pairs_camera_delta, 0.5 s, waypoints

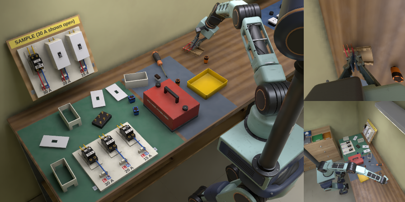R 236 -310 1835, -34 45 82, 72 69 -8, 3. Base. Camera 1920, 1 -70 -71

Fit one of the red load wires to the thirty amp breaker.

position x=-8 y=-37 z=-64 grip=-3
